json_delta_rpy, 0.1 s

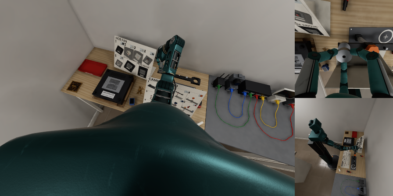R 641 -10 1094, 0 1 -100, -62 -78 -1, 37, tips 0 -27 152, 24 14 152, -23 14 153. Base. Camera 89 10 1691, 40 7 -91, 17 -99 0

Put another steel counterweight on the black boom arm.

{"arm": {"position": {"x": -0.2, "y": -0.1, "z": -2.6}, "grip": 0.15}}
